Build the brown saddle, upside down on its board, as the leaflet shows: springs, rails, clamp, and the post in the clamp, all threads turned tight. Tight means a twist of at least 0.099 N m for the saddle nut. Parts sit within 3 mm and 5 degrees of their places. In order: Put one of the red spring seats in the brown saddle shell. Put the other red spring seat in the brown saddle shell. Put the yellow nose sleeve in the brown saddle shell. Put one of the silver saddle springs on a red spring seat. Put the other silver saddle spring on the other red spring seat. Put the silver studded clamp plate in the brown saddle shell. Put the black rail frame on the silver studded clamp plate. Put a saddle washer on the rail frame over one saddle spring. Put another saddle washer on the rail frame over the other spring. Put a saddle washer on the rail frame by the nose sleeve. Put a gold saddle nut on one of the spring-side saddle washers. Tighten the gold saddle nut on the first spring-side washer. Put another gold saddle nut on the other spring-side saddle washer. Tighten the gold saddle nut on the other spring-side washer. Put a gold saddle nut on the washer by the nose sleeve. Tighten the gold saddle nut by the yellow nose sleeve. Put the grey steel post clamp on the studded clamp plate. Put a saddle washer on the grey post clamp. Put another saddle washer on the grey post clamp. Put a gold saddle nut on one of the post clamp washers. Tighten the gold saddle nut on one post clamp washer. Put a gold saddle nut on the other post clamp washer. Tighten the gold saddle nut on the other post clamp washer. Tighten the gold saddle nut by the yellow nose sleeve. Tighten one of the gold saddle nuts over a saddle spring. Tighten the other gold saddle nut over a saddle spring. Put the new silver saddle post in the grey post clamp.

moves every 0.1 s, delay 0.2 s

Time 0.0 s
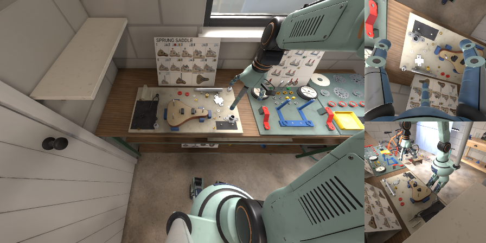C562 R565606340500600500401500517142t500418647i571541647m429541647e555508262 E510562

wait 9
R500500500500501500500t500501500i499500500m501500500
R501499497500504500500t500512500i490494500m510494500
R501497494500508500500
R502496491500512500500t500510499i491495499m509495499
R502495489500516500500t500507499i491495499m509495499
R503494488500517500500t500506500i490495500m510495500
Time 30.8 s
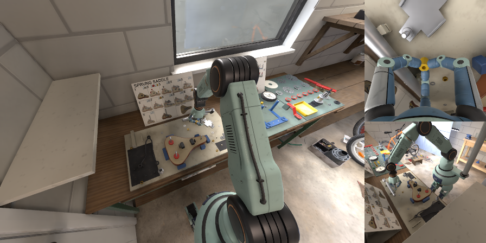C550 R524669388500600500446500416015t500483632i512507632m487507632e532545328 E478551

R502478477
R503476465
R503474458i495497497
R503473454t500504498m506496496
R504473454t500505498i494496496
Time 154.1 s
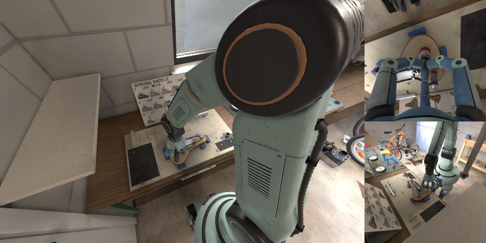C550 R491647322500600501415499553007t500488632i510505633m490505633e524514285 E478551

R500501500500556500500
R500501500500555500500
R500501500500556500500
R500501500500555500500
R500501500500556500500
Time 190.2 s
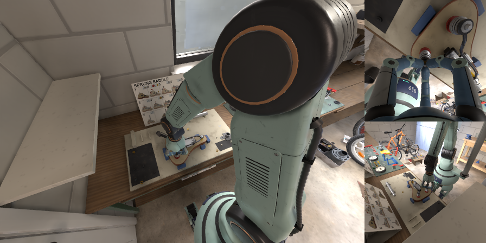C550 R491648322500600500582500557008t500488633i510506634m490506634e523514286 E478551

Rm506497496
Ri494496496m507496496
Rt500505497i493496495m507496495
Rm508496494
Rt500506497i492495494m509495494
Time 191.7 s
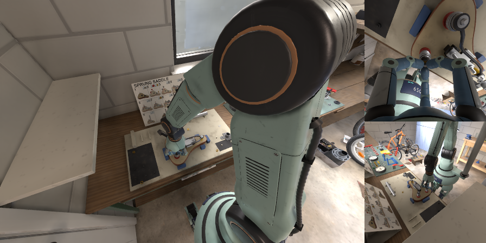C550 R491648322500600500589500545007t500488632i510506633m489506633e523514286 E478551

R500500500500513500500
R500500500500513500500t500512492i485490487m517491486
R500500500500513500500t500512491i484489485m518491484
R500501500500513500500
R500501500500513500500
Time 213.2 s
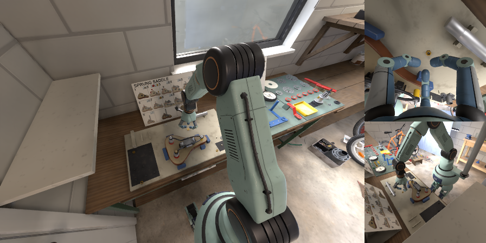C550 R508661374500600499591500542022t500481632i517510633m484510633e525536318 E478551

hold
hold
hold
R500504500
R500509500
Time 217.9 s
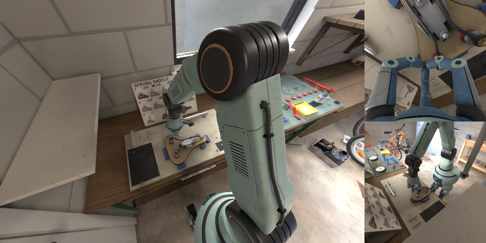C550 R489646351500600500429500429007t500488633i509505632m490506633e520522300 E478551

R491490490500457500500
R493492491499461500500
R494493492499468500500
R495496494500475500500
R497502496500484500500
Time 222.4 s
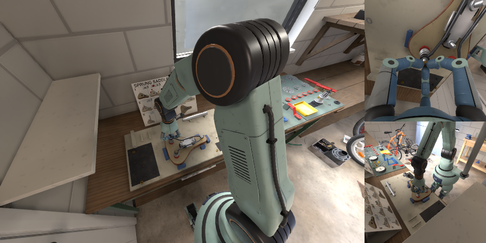C550 R482645344500600500522500402008t500488633i510506633m490506633e518521296 E478551

R500500500
hold
hold
R500502501
R500505501
R501506502
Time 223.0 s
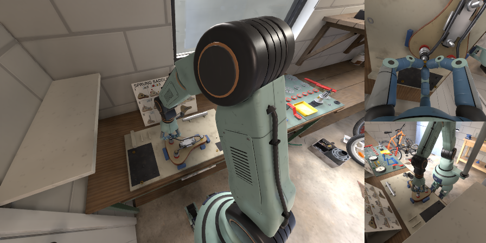C550 R482644344500600500522500402008t500488633i510506632m490506633e519520295 E478551

R501506501
R500506500
R500505500t500502498
R500500500m503499499
R500499500
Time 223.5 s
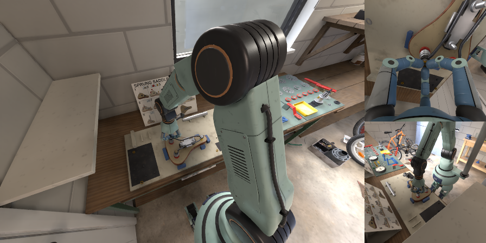C550 R482647344500600500522500402007t500488633i509505632m490506633e518521297 E478551

hold
hold
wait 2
R500500500500506500500t500503499i495498497m504498498
R500500500500511499500t500505497i493496495m507497496
R500500500500514499500t500507496i491495493m508496494
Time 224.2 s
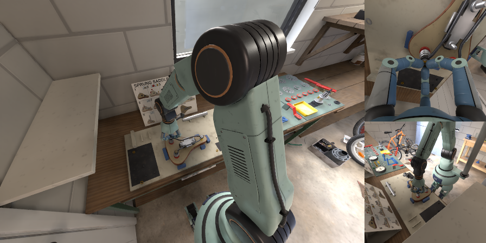C550 R482647344500600500522500402007t500488633i509505632m490506633e518521297 E478551

R500500500500517500500m509495494
R500500500500532500500
R500500500500546500500
R500500500500553500500m509495493
R500500501500556500500t500508495i489494491m510494492
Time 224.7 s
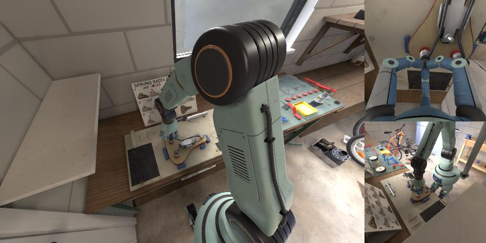C550 R482646344500600500486500401007t500488633i509506632m490506633e517521297 E478551

R500500501500555499500t500508494i488493490m512493491
R500500500500556499500t500509494
R500500500500555500500
R500500500500554500500
R501500500500554500500
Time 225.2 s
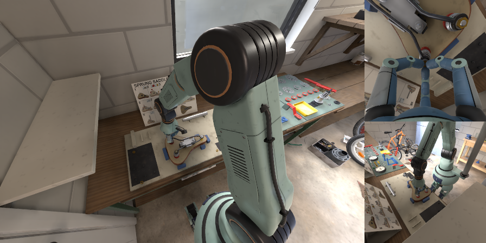C550 R482647344500600500412500452007t500488633i509506632m490506633e517521297 E478551

R501500500500555500500
R501500500500556500500
R501500500500555500500
R501500500500556500500
R501500500500555500500
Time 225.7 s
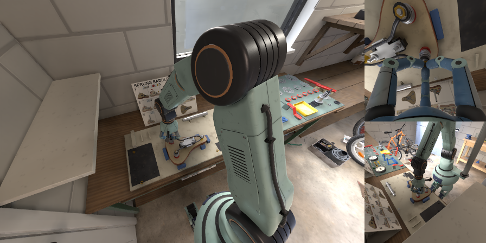C550 R482647344500600500420500560007t500489633i509506632m490506634e518521297 E478551

R501500500500554500500
R501500500500555500500
R501500500500555500500
R501500499500555500500
R501500499500555500500
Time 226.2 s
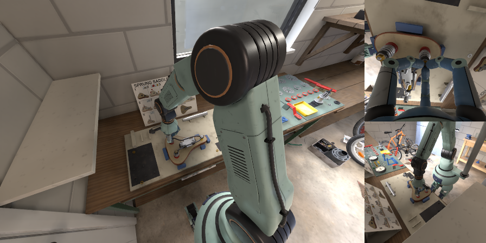C550 R482647344500600500512500599007t500488633i509506632m490506634e518521297 E478551

R501500499500556500500
R501500499500555500500
R501500499500556500500
R501500499500555500500
R500500499500554499500
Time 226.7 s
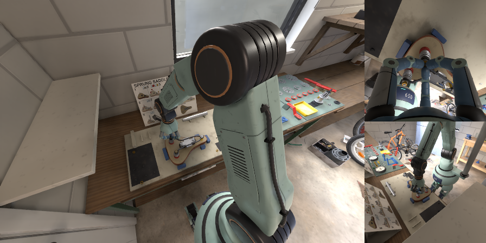C550 R482647344500600500592500539007t500488633i509506632m490506634e518521297 E478551

R500500499500555499500
R500500499500552500500t500506496i490495493m510494493
R500500499500533500500t500502499i497498498m503498498
R500500499500508500500t500499500i501500500m499500500
R500501499500479500500t500497500i503502500m497502500
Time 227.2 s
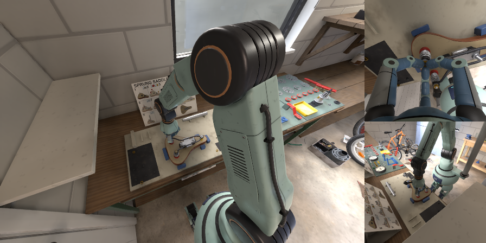C550 R482647344500600500587500450007t500488633i509506632m490506634e517521297 E478551

R500501500500456500500t500495500i505503500m495503500
R500500500500446500500
R500500500500445500500
R500500500500444500500t500499499
R500500500500445500500m500500499
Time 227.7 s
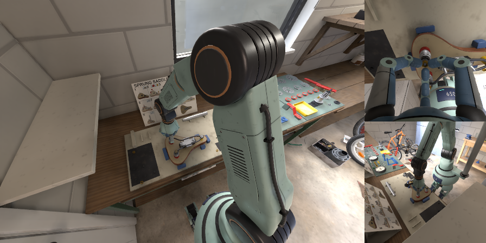C550 R482647344500600500598500483016t500484633i513508633m486508634e517521297 E478551

R500500500500445501500
R500500500499445501500
R500500501500444500500
R500500501500444500500
R500500500500445500500
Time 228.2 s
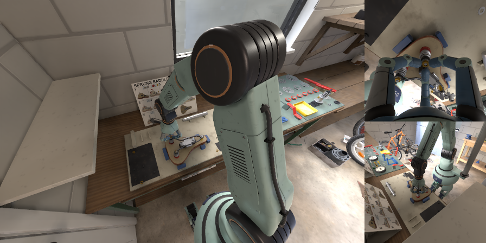C550 R482647344500600500565500576018t500483633i515509633m486509633e517521297 E478551

R500500500500445500500
R500500500500445500500
R500500500500444500500
R500500500500444500500
R500500500499444500500
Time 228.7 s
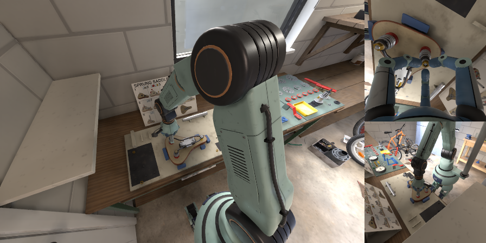C550 R482647344500600500466500594018t500483633i515509633m486509633e517521297 E478551

R500500500499445500500
R500501500500444500500
R500501500500444500500
R500500500500444500500
R500500500500444500500
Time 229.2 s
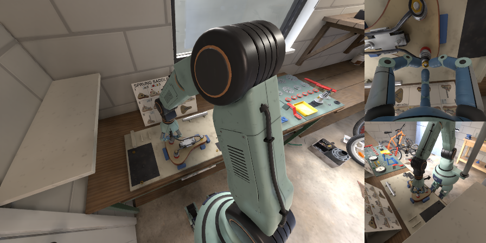C550 R482647344500600500402500518018t500483633i515509633m486509633e517522297 E478551

R500500500500445500500
R500500500500444500500
R500500500500447500500
R500500500500455500500
R500500500500468500500t500505500i496497500m504497500
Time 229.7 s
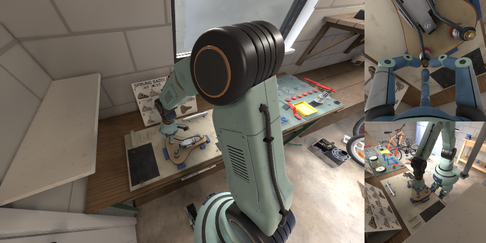C550 R482647344500600500435500424018t500483633i515509633m486509633e517522297 E478551

R500500500500482500500
Rt500505500i496497500m504497500
R500500500500499500500t500504500i495498500m505497500
Rt500504500i495498500m501500500
Rt500500499i499500499m501499499
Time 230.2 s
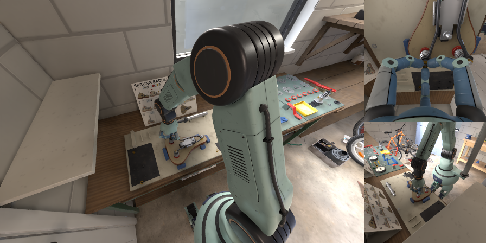C550 R482647344500600500481500402009t500488633i511506633m489506633e517522297 E478551

Rt500503497i495497495m506497495
R500501499500502500500
R499501500500506500500
R499501500500510500500i495497496
R500500500500513500500t500504497i494496495m507496495
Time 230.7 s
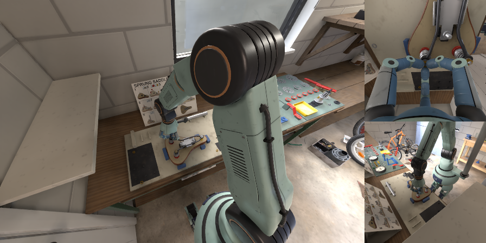C550 R482647344500600500480500402007t500488632i510505633m489506633e517522297 E478551

R500500500500517500500t500505497i493496495m508496495
R500500500500532500500
R500500500500547500500t500506496i492495494m509495494
R500501500500553500500i491495494
R500501500500555500500t500507495i490494493m510494493
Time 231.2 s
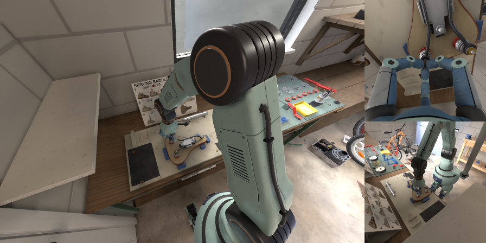C550 R482647344500600500448500415007t500488632i510505632m489506633e517522297 E478551

R500501500500556500500t500508495i490494492m511494492
R500501500500555500500t500508494i489494491m512493491
R500501500500556500500i489493491
R500501500500556500500
R500501500500555500500
